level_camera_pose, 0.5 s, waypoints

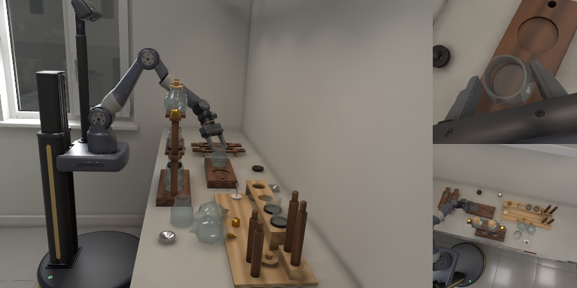R 39 460 1518, 45 77 -46, -71 -1 -71, 68. Base. Camera 1399, 2 28 96, 100 -5 0
R510615630545577454429499429068 B500500500

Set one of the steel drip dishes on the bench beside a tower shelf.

R507610632545577455429500429068
